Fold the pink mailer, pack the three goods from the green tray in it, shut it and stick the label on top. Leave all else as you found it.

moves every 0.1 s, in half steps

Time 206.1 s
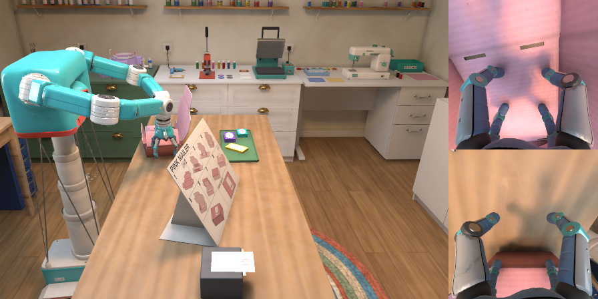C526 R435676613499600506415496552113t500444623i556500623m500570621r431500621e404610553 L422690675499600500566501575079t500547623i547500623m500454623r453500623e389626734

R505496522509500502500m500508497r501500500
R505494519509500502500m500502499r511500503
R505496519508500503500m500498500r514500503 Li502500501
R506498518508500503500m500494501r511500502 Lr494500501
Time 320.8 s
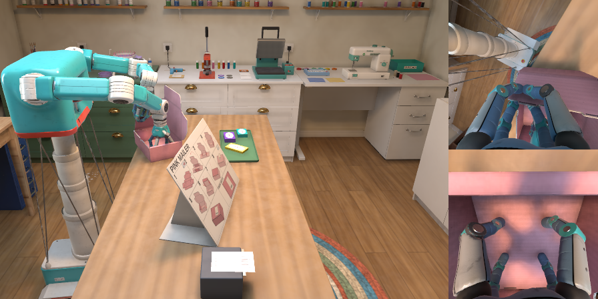C526 R426690644500600501404500527079t500454623i546500623m500546623r454500623e410603587 L396660667470595502525506597002t500508622i508500623m500492623r492500622e392615733

Lt501489493i480498488m503523483r518498488
Lt501489493i480498488m503523483r518498488
Lt501489493i480498488m503523483r518498488
Lt501489493i480498487m503523482r518498488
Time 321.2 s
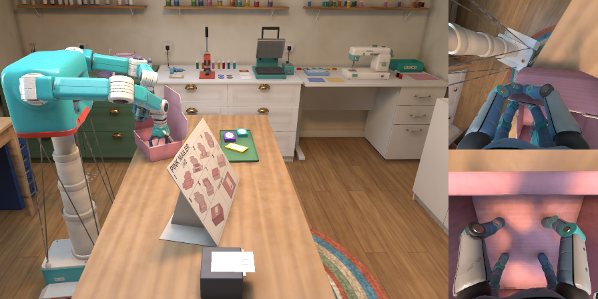C526 R426690644500600501404500527079t500454623i546500623m500546623r454500623e410603587 L396660667470595502525506597002t500508622i508500623m500492623r492500622e392615733

Lt501489493i480498487m503523482r518498488
Lt501489493i480498487m503524482r518498488
Lt501489493i480497487m503523482r517498488
Rr485500501 Lt501489493i480497487m503524482r517498488
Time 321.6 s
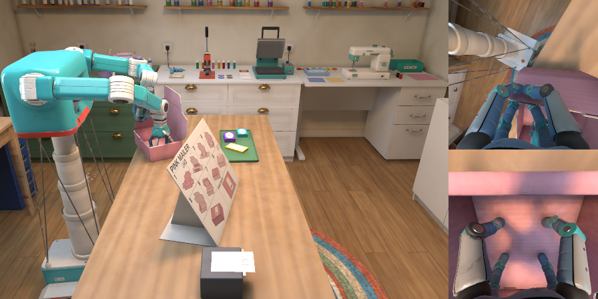C526 R426690644500600501404500527079t500454623i546500623m500546623r454500623e410603587 L396660667470595502525506597002t500508622i508500623m500492623r492500622e392615733

Lt501489493i481497487m503524482r517497488
Rm500500501 L508504499500500500500t501489493i481497487m503524482r517497488
Lt501489493i481497487m503524482r517497488
Lt501489494i481497488m503524482r517497489
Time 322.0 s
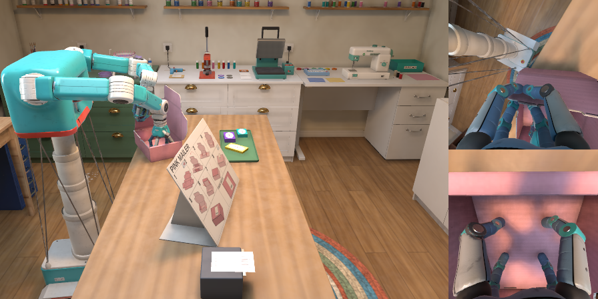C526 R426689644501600501404500528079t500454623i546500623m500547623r454500623e410603587 L395660668471596503525505597002t500508621i508500622m500492623r492500622e392615734

L511506496t501489494i481497488m503523482r517497489
L510504500500500500500t501489494i481497488m503524482r517497489
Rr484500500 Lt501489494i481497488m503524482r517497489
Rm500500499 Lt501489493i479497487m503523482r516497489
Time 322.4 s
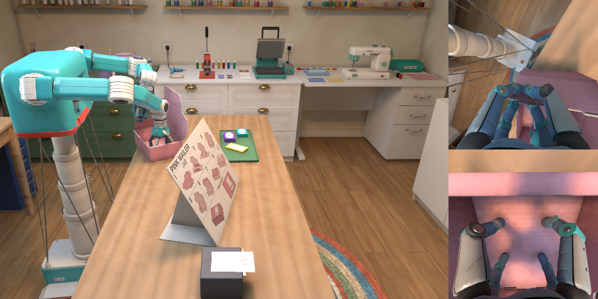C526 R426689644500600501404500528079t500454623i546500623m500546624r454500623e410603587 L395660668471596503525504597002t500508622i508500622m500492622r492500622e392615734

L512506497499500502500t501489493i479497487m504523482r516497489
Lt501489493i479497487m504523482r516497489
Lt501495497i489498494m502513492r509499495
Lt500500501i500500499m500501500r501500500
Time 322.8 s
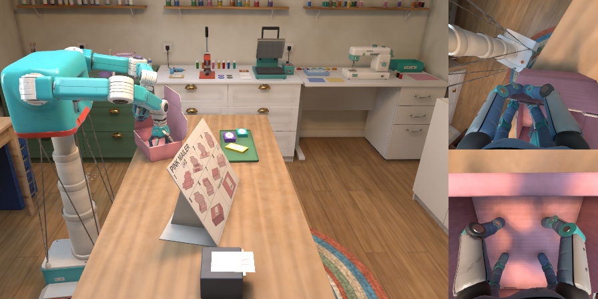C526 R426689644501600501404500528079t500454623i546500623m500546623r454500623e410603587 L395660668471596503524504597002t500508622i508500623m500492622r492500622e392615734

Lt500502500i502500500m500499500r499500500
Rm500500501 L510506497t500503500i503500500m500498500r497500500
Ri495500501 Lt500504499i504500500m500497499r496500499
Rr484500499 Lt500509500i509500500m500491499r491500500
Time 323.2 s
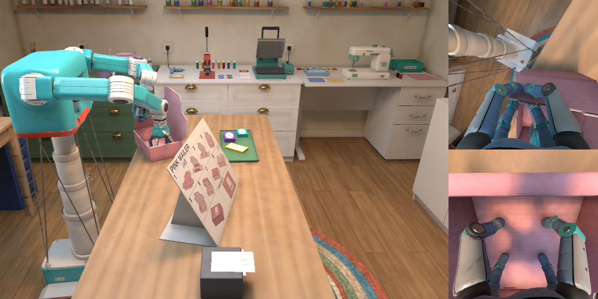C526 R426689644501600501404500528079t500454623i546500623m500547623r454500623e410603587 L395660668471596503524505597008t500511622i511500623m500490623r489500622e392615734

Lt500519501i519500500m500480500r482500501
Lt500530500i530500499m500475501r476500502
Lt500532499i539500496m500472501r472500501
Rr488500500 Lt500527500i544500493m500472500r471500500
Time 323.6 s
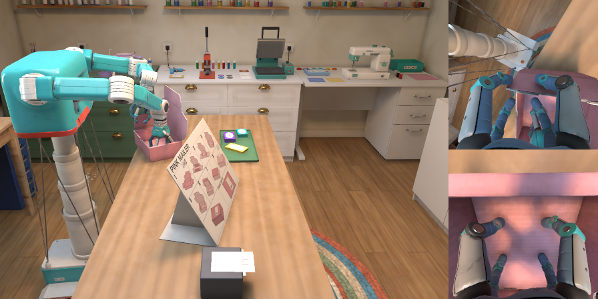C526 R426690644500600501404500528080t500454623i546500623m500547623r448500623e410603587 L395660668471596503525505597058t500539623i537500622m500468623r468500624e392615734

Rm500499500r491500500 Lt500518501i537500493m500476500r476500500
Rt500501500i496500501m500498500r495500500 Lt500512501i512500501
Rt500505500i492500500m500492500r507500501 Lt500507500i496500504
Rt500510499i486500499m500486499r514500500 Lt500504499i488500505r497500499
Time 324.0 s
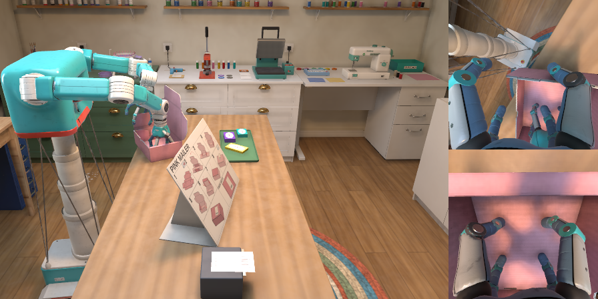C526 R426690644500600500404500528080t500454623i546500623m500547623r447500623e410603588 L395660668471596503524505597099t500557623i567500619m500446624r446500624e392615734

Rt500512499i484500498m500483498r518500500 Li491500503
Rt500508499i486500499m500487499r516500500
Rt500501500i492500500m500497500r514500500 Lt500499500
Rt500497500i500500501m500505501r511500500
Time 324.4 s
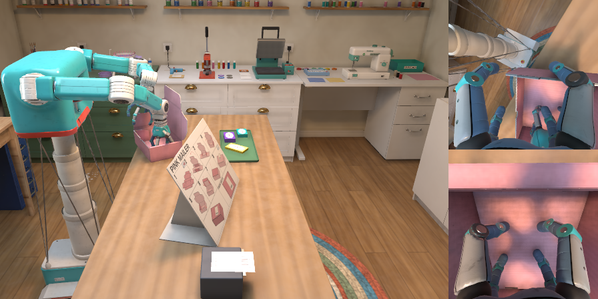C526 R426690645501600501404501528057t500462622i537500622m500533622r452500622e410603588 L395660669471596503524505597103t500560622i557500623m500444623r444500623e392615734

Rt500496500i503500501m500507501r508500500 L504504501493500499500t500498501
Rt500495500i504500501m500508501r507500500 L497504510484502495500t500498501
Rt500495501i505500502m500509502r506500501 L490504523479502491500t500497501
Rr505500501 L486504530477500490500
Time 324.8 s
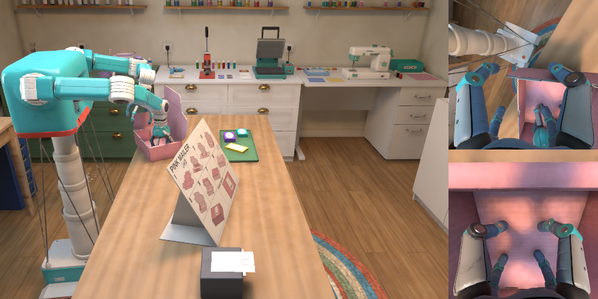C526 R426690645501600501404500528062t500460622i538500621m500535622r452500622e410603588 L393660671474596493526514596101t500558623i556500623m500444623r444500623e389617742

Rt500496501i506500502r504500501 L486504534479500491500t500498500
Rm500509501 L486508537480500490500
Rt500496501 L487510536480500490500
Rr503500501 L487512536480500490500
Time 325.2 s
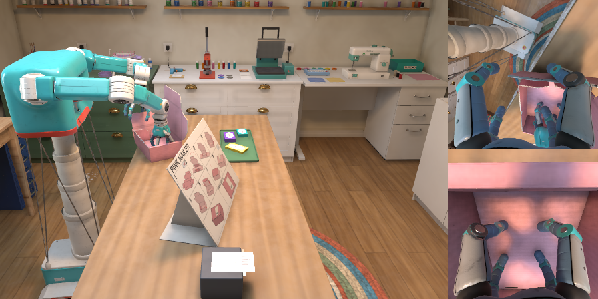C526 R426690645501600501404500528064t500459622i538500622m500537622r452500622e410603588 L389661679483596478527526593099t500556623i556500623m500444623r444500623e381621759

Rt500495501 L488516534482500491500
Ri507500501 L488518534482500491500
L492502532487500494500
Rm500506501 L503476528
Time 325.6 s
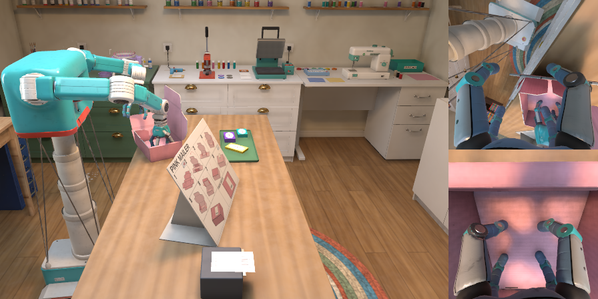C526 R426690645501600501404501528066t500459623i538500622m500539622r452500622e410603588 L385662687490593465529536589099t500556623i556500623m500444623r444500623e370623771

L510464526507500501500
L511470534516500500500
L508486545521498496500
L504502549525498494500
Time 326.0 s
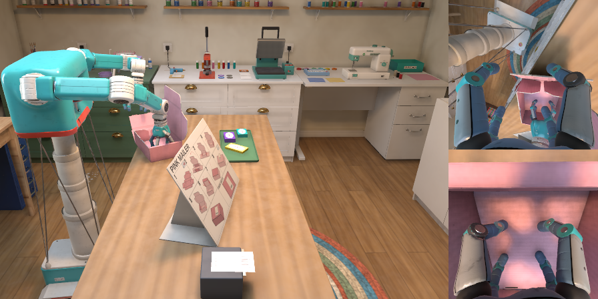C526 R426690645501600501404501528066t500459623i538500622m500539622r452500622e410603588 L385656695491596474529527592099t500556623i556500623m500444623r444500623e370616775

L504510549528498494500
L503512551529498492500
L504520547526498493500
L508530542521498493500
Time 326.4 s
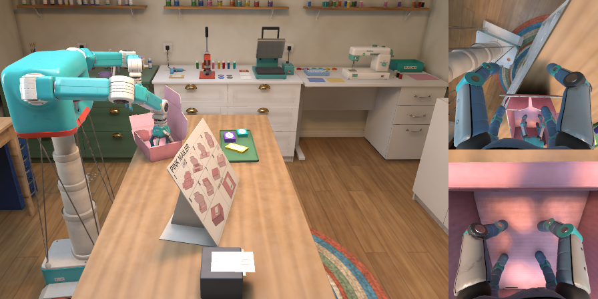C526 R426690645501600501404501528066t500459623i538500622m500539622r452500622e410603588 L384659706498600494529507596099t500556623i556500623m500444623r444500623e368613777

L514540531514498496500
L517550521
L517544511
L512524504502500501500
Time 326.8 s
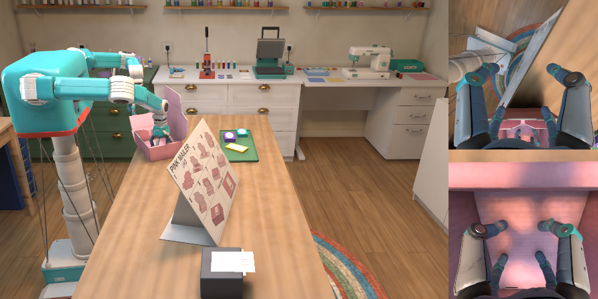C526 R426690645501600501404501528066t500459623i539500622m500539622r452500622e410603588 L386667712500600500528500596099t500556623i556500623m500444623r444500623e366616779

hold
hold
hold
hold
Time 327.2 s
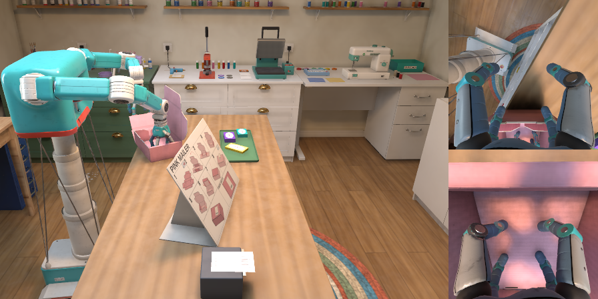C526 R426690645501600501404501528066t500459623i539500622m500539622r452500622e410603588 L386668712500600500528500596099t500556623i556500623m500444623r444500623e366616778

hold
L509502495
hold
hold
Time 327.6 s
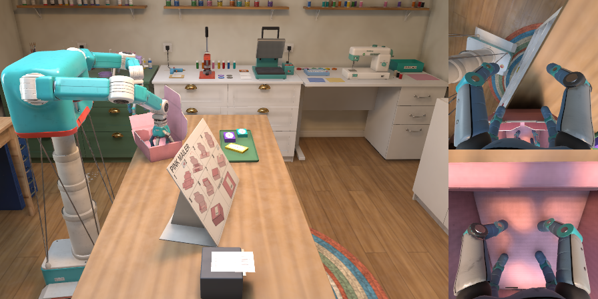C526 R426690645501600501404501528066t500459623i539500622m500539622r452500622e410603588 L386667711500600500528500596099t500556623i556500623m500444623r444500623e366616778

hold
R504534495 L518500481
L527498463r499500500
L533494452
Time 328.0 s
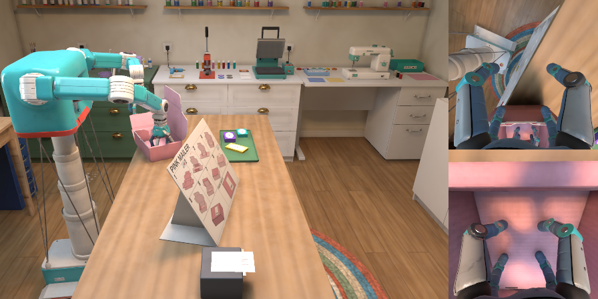C526 R426690645501600501404501528066t500459623i539500622m500539622r452500622e410603588 L388666708500600500528500596099t500556623i556500623m500444623r444500623e369616775

L534488453
L529480457
L529480457
L533482455
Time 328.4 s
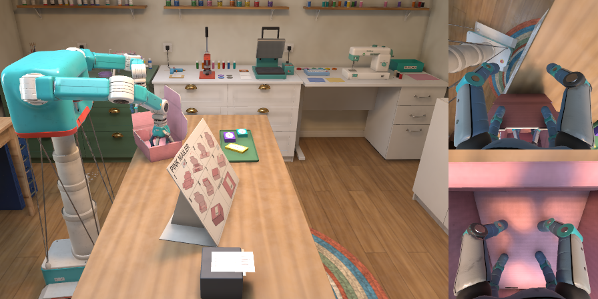C526 R426690645501600501404501528066t500459623i539500622m500539622r452500622e410603588 L392663700500600500528500596099t500556623i556500623m500444623r444500623e377616766

L533488455
L533496452r499500501
L533504452
L533510452
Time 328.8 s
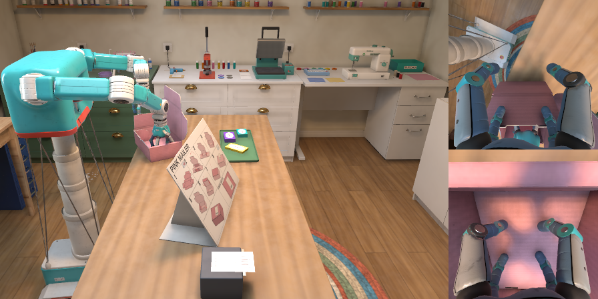C526 R427690645501600501404501528066t500459623i539500622m500539622r452500622e410603588 L399660689500600500528500596099t500556623i556500623m500444623r443500624e384616757

L533516452
L532522454r501500500
L530526455
L524528466r499500499
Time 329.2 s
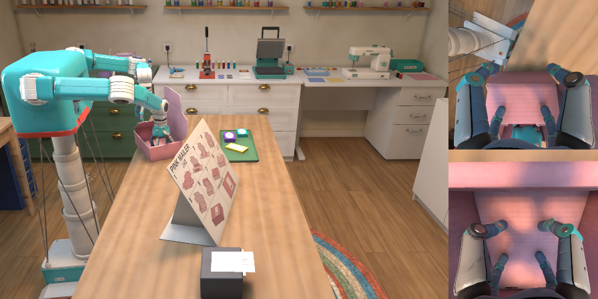C526 R427690645501600501404501528066t500459623i539500622m500539622r452500622e410603588 L404664680500600500527500596098t500556623i556500623m500445623r446500624e387617747

L517528478r498500499
L515528484r497500499
L514526486r497500499
L512518491
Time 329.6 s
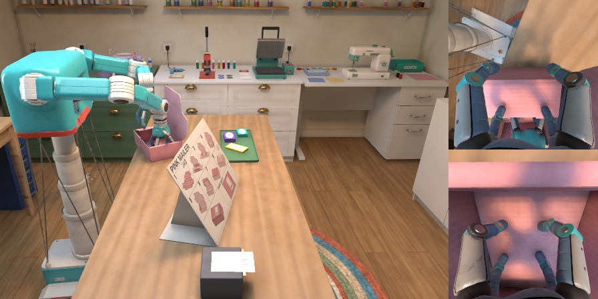C526 R427690645501600501404501528066t500459623i539500622m500539622r452500622e410603588 L405668676500600500528500596098t500556623i556500623m500445623r444500623e388620744

Lm500498499r499500500
Lr501500500
L508506496m500497499
R504536495 L508508496500500500500t500496500i495500500m500504500r505500500
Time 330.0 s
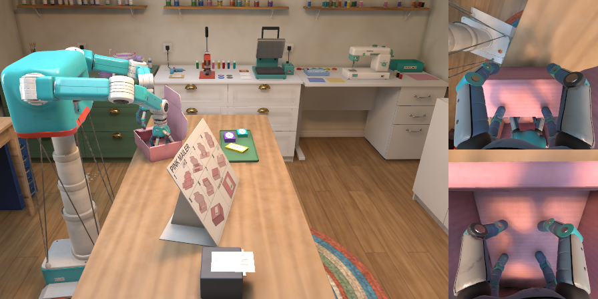C526 R427690645501600501404501528066t500459623i539500622m500539622r452500622e410603588 L406669676500600500528500596098t500556623i556500623m500444623r443500623e388620744

L506510499492500497500t500488500i487500500m500513500r513500500
L506512502483500492500m500513501r513500501
L506514505480500490500i489500501m500513501r512500501
L506514502480500490500t500496500i495500500m500506500r505500500
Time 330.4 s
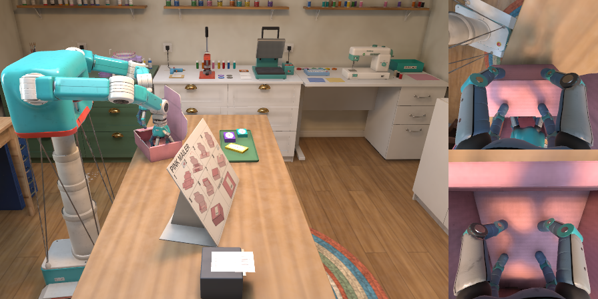C526 R427690645501600501404501528066t500459623i539500622m500539622r452500622e410603588 L405670676506599489528509596077t500545623i545500623m500454623r455500623e385623750

L508516499480500490500t500497500i496500500m500504500r504500500
L510516497480500490500t500504500i494500499m500506499r506500499
L511518496480500490500t500490498i478500495m500522495r522500495
L511518493483502492500t500480495i468500489m500534489r533500489
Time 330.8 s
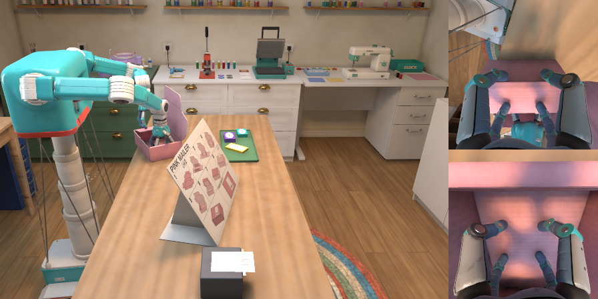C526 R427690645501600501404501528066t500459623i539500622m500539622r452500622e410603588 L406672676515595474529521593069t500544623i537500622m500461622r462500622e380627757

L509518495494502498500t500479495i474500491m500528491r527500491
L512518491503500502500t500506502i512500503m500485504r484500504
L517518488512498507500i518500503m500469508r469500508
L517520488518500509500t500518504i521500504m500462509r462500509
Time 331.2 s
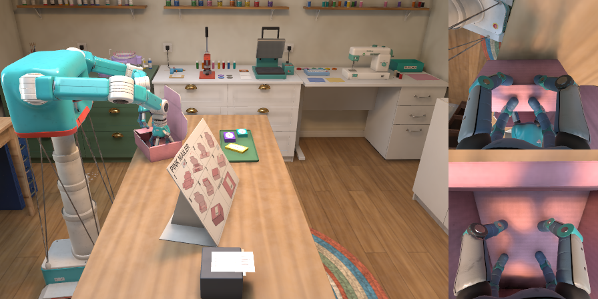C526 R427690645501600501404501528067t500459623i539500622m500539622r452500622e410603588 L406674675514596474529521593051t500536623i535500622m500472621r471500621e380628756

L512518494515500507500t500508501m500471502r471500502
Lt500501499i502500500m500481499r492500500
Lt500498499i496500500m500490499r506500499
Lm500498500r511500500
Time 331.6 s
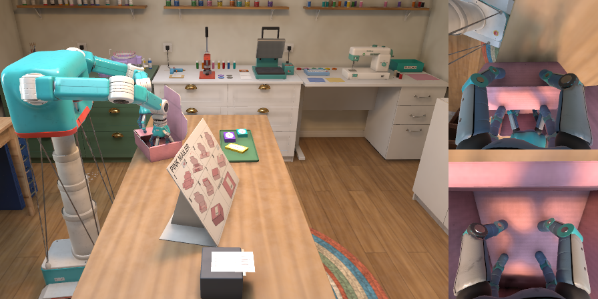C526 R427690645501600501404501528067t500459623i539500622m500539622r452500622e410603588 L406675675511597480529516594085t500542623i545500623m500444623r448500624e382628753

Lm500511501r512500500
L507510498508500506500m500515500r511500499
L508516496522500515500t500495500i493500499m500506501
L509522495528500517500t500480495i472500491m500524496r527500493
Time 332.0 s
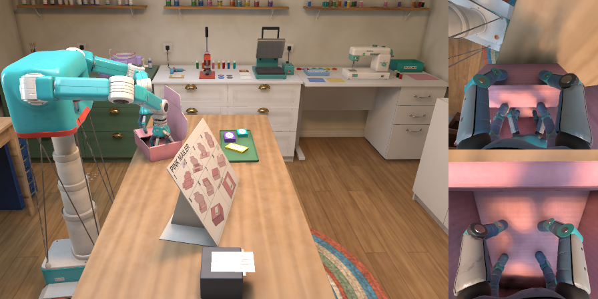C526 R427690645501600501404501528067t500459623i539500622m500539622r452500622e410603588 L406676675507599487528510595074t500541623i541500623m500454623r457500623e384627749

L508526496526500515500t500468488i457500480m500539487r541500483
L508524496517500511500t500476492i467500487m500531492r532500489
L511514493506500505500t500484496i479500494m500513496r516500496
Lt500495501i490500499m500490505r496500505
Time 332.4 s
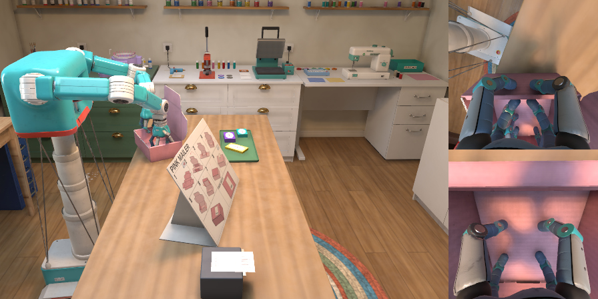C526 R427690645501600501404501528067t500459623i539500622m500539622r453500622e410603588 L406679676500600501528499596025t500523619i523500619m500484616r483500616e387626742

Lt500498502i495500501m501485506r488500507
Lt500500501i498500501m500483505r486500506
Lt500501500i500500501m500487502r488500503
Lt500501500i501500501m500490501r494500501
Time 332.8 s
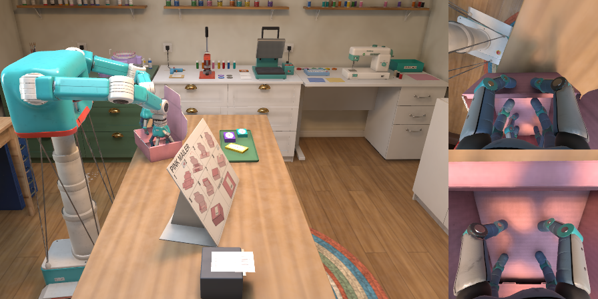C526 R427690645501600501404501528067t500459623i539500622m500539622r452500622e410603588 L406679676500600501528499596042t500525622i524500621m500470622r473500622e387625742

Lt500502501i502500501m500492501
Li502500501m500494501r498500500
Lt500501500m500495500
Lt500501500i501500500r498500500
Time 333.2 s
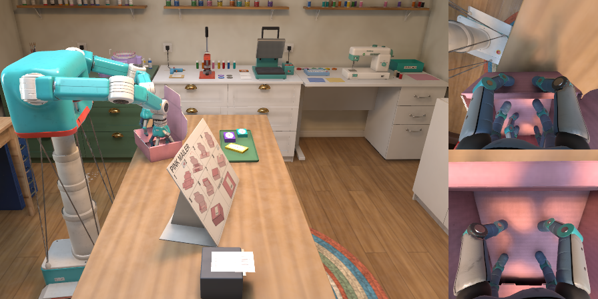C526 R427690645501600501404501528067t500459623i539500622m500539622r452500622e410603588 L406679675500600501528499596055t500528623i528500623m500460623r468500622e387626742

Lm500497500
hold
Lr499500500
L511508496502500497500t500496499i495500499m500505500r506500499
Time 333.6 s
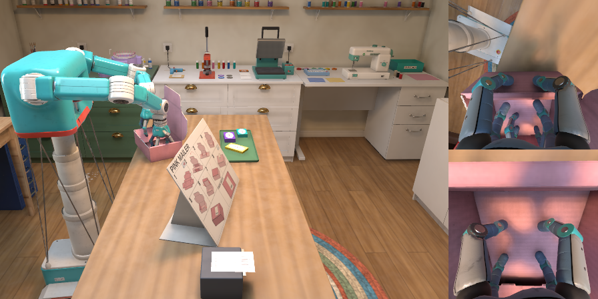C526 R427690645501600501404501528067t500459623i539500622m500539622r452500622e410603588 L406679675500600500528500596059t500530623i529500623m500458623r467500622e387626742

L514508501512500479500t500484494i478500491m500524494r523500492
L518510509521500461500t500472486i462500478m500541483r539500479
R504538495 L520508513524500453500t500468479i457500467m500545473r543500470
L523504510526502451500t500474483i464500472m500528484r530500480e512480481
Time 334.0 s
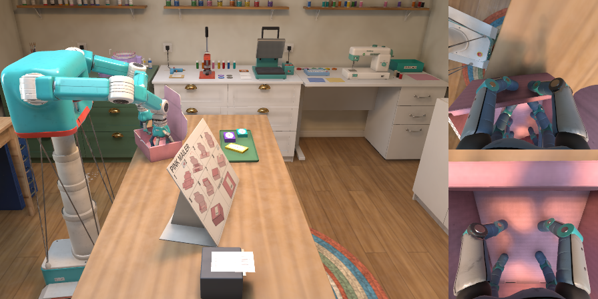C526 R427690645502600501404501528067t500458623i539500622m500539622r453500622e410603588 L407680678523596514526480595025t500519619i519500619m500480617r483500617e388624741

L524506514527500450500t500480487i469500478m500521490r523500485
L524508519527500450500t500484490i473500483m500513496r517500490
L524512521528498451500t500488493i477500487m500509499r514500492e499526469
L523514526528498455500t500491495i481500490m500506501r510500495e490546474
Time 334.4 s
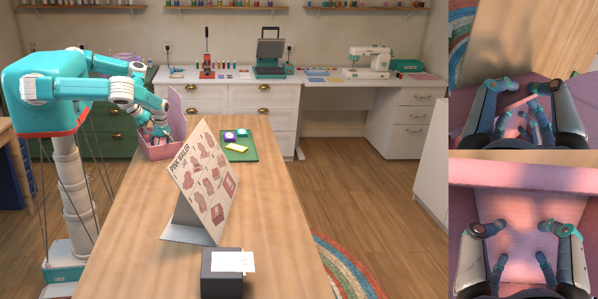C526 R427690646502600502404501528070t500456623i538500621m500540622r452500623e410603588 L411679680555578529515456589023t500517619i519500619m500480616r485500617e389624735

L514516524517498472500t500494497i484500493m500503502r506500497e489538489
L510516526509496489500t500496498i488500494m500501502r503500498e492520501
L508518529t500498499i491500496m500499503r501500500e493512505
L505520532t500501500i494500497m500498503r499500500e494512508
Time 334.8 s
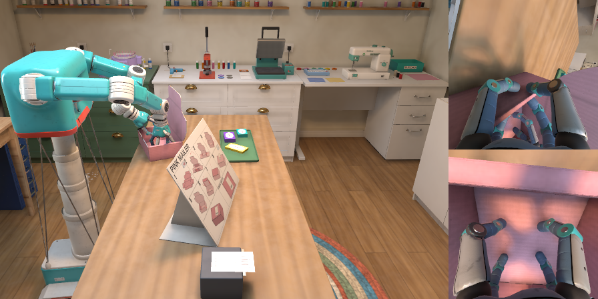C526 R427690646502600502404501528070t500456623i538500621m500540622r452500623e410603588 L411679681565569532509451586026t500515618i516500618m500476618r483500618e388628735

Lt500503501i497500499m500498503r499500501
Li499500500
Li499500500m500503500r503500499
L505522522t500496498i493500497m500512497r510500496
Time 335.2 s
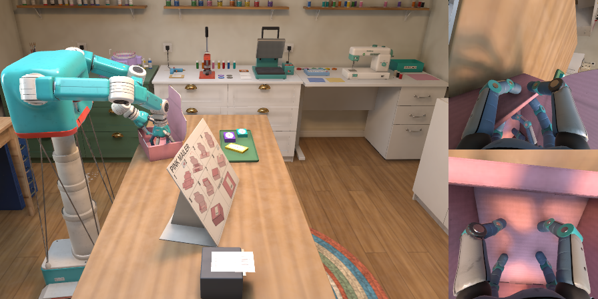C526 R427690646502600502404501528070t500456623i538500621m500540622r452500623e410603588 L411679682565568533509450586034t500518619i514500618m500470620r479500619e388628736

Lt500494497i492500496m500514496r512500495
Li492500495r513500494
R511506506500500500500 L508504503500500500500t500498499i494500497r512500495
hold
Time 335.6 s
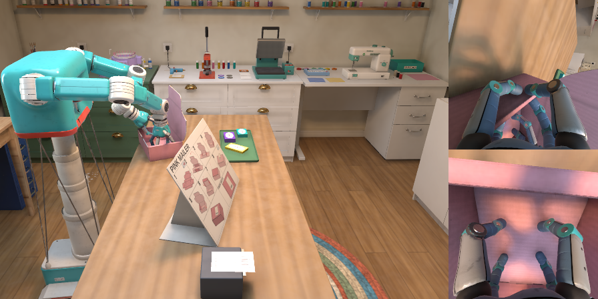C526 R427690646502600502404501528073t500455623i540500622m500541622r453500623e410603588 L411679682566568532509451586027t500512616i512500617m500472620r480500619e388628736

Li494500496
Li492500496m500510497
hold
Rt500499500i504500501m500503501r499500500 Lt500502501i495500497m500507498r507500497
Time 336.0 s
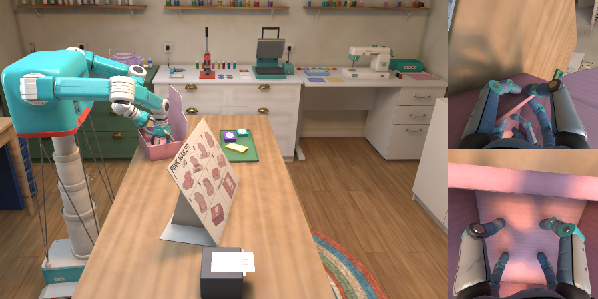C526 R427689646502600502404501528076t500454623i542500622m500544623r455500623e410603588 L412678683566568532509451587026t500513617i513500618m500474620r482500619e388628736

R504522495496500502500i505500501 L503514510503498502500t500505502i499500499m500502499r502500499
R499538489495498503500i506500501m500504501 L499522517506496505500t500506503i501500500m500499500r499500500
R498542486495498503500 L500524520506494505500i502500501m500498501r498500501
R498542486i508500502m500505501 L500524520t500501500i499500499m500503500r503500499
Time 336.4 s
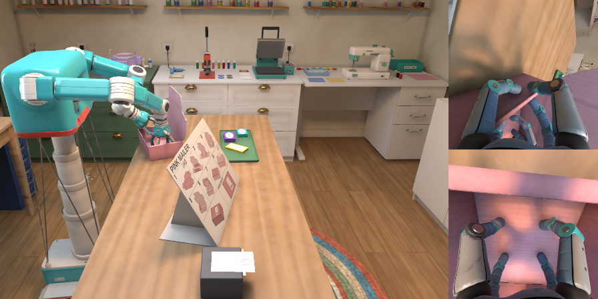C526 R427690646501600502404500528077t500454623i541500622m500544623r453500623e410604588 L411679683565568533508450586034t500518619i514500618m500471620r479500619e388628736

R499542489493500502500i510500502 Lt500493497i491500496m500513497r512500495
R499542489i511500502m500505501 Lt500491496i489500494m500518495r516500493
Ri513500502m500506501 Lt500492496i489500494m500520494r518500492
R511506506500500500500i514500502 L508504503500500500500t500497498i492500495m500519494r517500492
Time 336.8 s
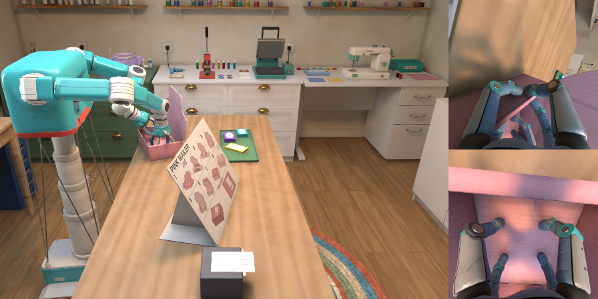C526 R427690646501600501404500528077t500453623i540500622m500544622r453500623e410604588 L411679683565568533507450587028t500511616i510500616m500470620r478500620e387628736

Ri515500502m500507501
Ri513500501m500502501
Ri505500500m500498500 Li490500494
Ri503500500m500496500
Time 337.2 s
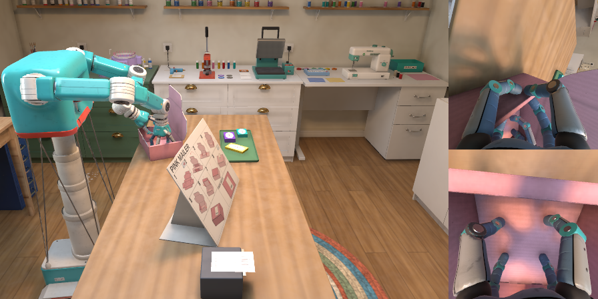C526 R427689646501600501404500528083t500453623i550500624m500550624r454500623e410604588 L412679683566568533508451587025t500511616i512500617m500473620r480500619e387628737

R507512501i502500500 L503508502t500502501i494500497m500511496r510500495
R502526494497500500500 L501514508505498504500t500505502i498500499m500506498r506500497
R497542488i501500500 L499520514508496506500t500506503i500500501m500503499r504500498
R497544488i501500500m500499500 L498522516508496506500t500506503i502500501m500502500r502500499
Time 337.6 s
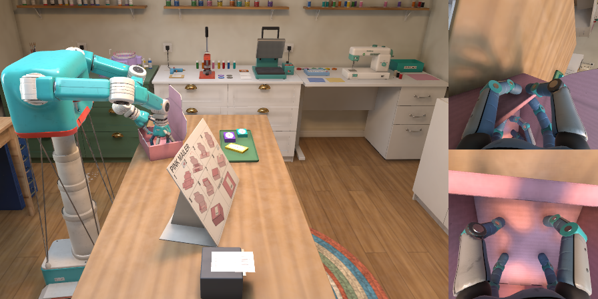C526 R427690646501600501404500528080t500453623i549500623m500547623r453500623e410604588 L412679683565568534507450586030t500515618i513500617m500472620r480500619e387628736

R499544489496500502500i501500501 Lt500502502i500500501m500503500r503500499
Lt500498499i496500498m500508498r507500497
Rr503500501 Lt500496498i494500497m500510498r509500496
Ri501500502r504500501 Lt500497498i496500497m500509498r508500497
